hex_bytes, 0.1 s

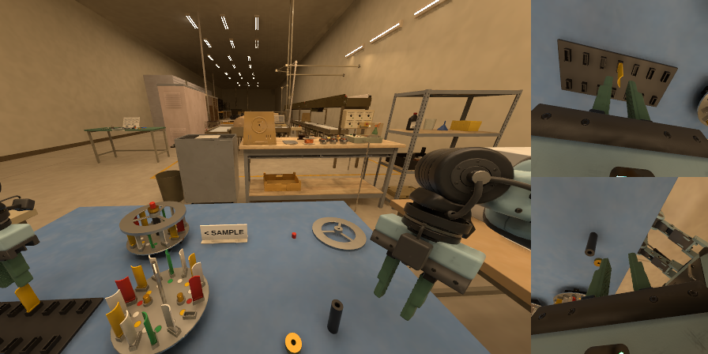R 204 279 195, -24 96 -13, 53 1 -85, 28. L -523 330 271, 0 100 -1, 100 0 5, 22. Base. Camera 434, 0 35 94, 100 0 0

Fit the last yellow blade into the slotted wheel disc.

800800800800800800BDD7FF7FF8757FE81C7FDCC3800800800
